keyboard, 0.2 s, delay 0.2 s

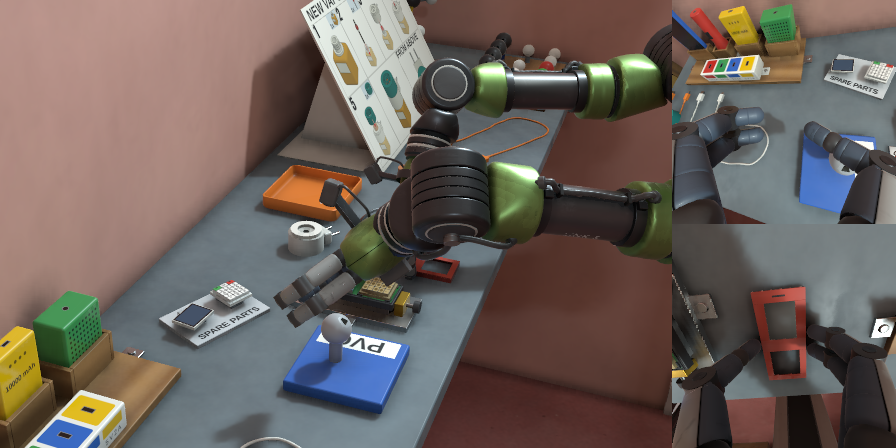R 131 696 1146, 0 100 0, 35 0 94, 51, tips 0 -35 145, 12 33 146, -12 33 146. L -34 583 852, -76 65 -2, 25 32 91, 39, tips 0 29 130, 12 -28 131, -12 -28 131. Camera 712, 1 49 87, 100 -2 0

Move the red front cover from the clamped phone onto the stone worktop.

R> d1 r8 k1 j2 z13 index 0 1 0 middle 0 1 0 L> d3 f4 w12 l3
